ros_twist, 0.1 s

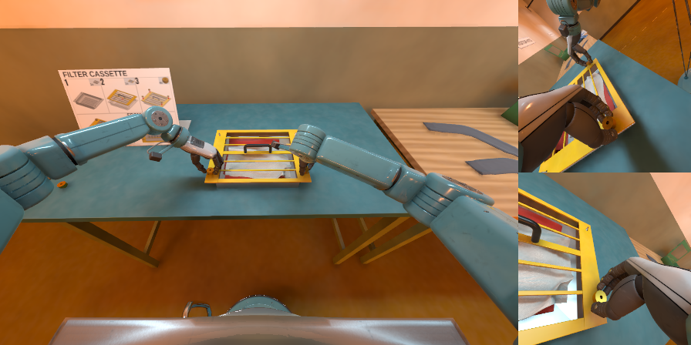R 543 -164 60, 0 0 -100, 79 -62 0, 23, tips 15 26 125, 24 64 125, 7 64 125. L 538 173 58, 0 0 -100, -10 99 0, 21, tips 15 -27 124, 24 -64 126, 5 -64 126. Base. Head 0 50. Camera 138 0 520, 64 0 -77, 0 -100 0

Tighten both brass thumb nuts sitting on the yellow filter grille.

right_twist: {linear: {x: -0.010, y: 0.004, z: -0.001}, angular: {x: -0.01, y: 0.03, z: 1.36}}
right_gripper: {position: 0.027}
right_thumb: {thumb_x: -0.007, thumb_y: -0.016, thumb_z: 0.001}
right_index: {index_x: -0.001, index_y: 0.016, index_z: -0.001}
right_middle: {middle_x: 0.000, middle_y: 0.019, middle_z: 0.000}
left_twist: {linear: {x: 0.000, y: 0.000, z: 0.000}, angular: {x: 0.01, y: 0.01, z: 1.41}}
left_gripper: {position: 0.029}
left_thumb: {thumb_x: 0.000, thumb_y: 0.012, thumb_z: -0.002}
left_index: {index_x: 0.002, index_y: -0.060, index_z: -0.011}
left_middle: {middle_x: 0.000, middle_y: -0.049, middle_z: -0.003}
cmd_vel: {linear: {x: 0.000, y: 0.000}, angular: {z: 0.00}}
head: {pan: 0.00, tilt: 0.00}
